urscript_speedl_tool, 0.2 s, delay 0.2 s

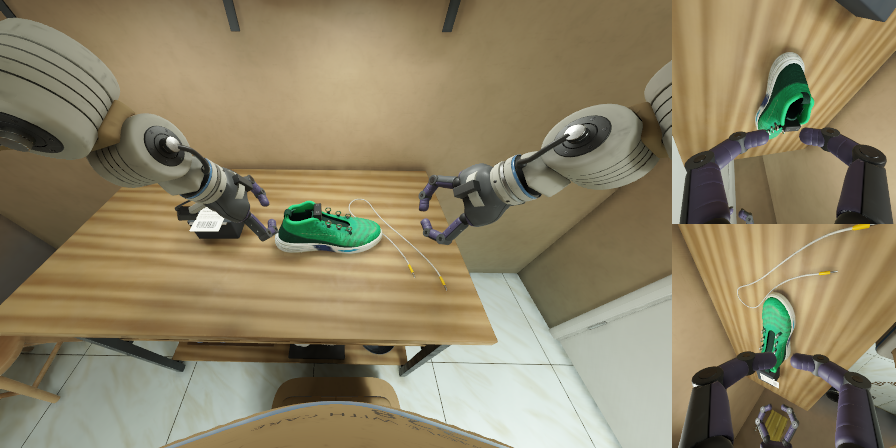R 163 311 298, -42 82 39, 0 43 -90, 14, tips 0 -16 130, 0 15 131. L -132 325 318, 31 84 44, -39 -31 87, 31, tips 0 24 130, 0 -24 131. Base. Head 0 48. Camera 521, 0 74 67, 100 0 0

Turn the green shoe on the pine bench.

speedl(in_tool([0.002, 0.001, -0.002, 0.00, 0.00, 0.00]), a=5) # right
rq_move(226) # right
set_thumb([0.000, 0.000, 0.000]) # right
set_index([0.000, 0.000, 0.000]) # right
speedl(in_tool([-0.099, -0.046, 0.094, -0.45, 0.13, -1.51]), a=5) # left
rq_move(191) # left
set_thumb([0.000, 0.000, 0.000]) # left
set_index([0.000, 0.000, 0.000]) # left
set_base([0.000, 0.000, 0.00])
set_head([0.00, 0.00])
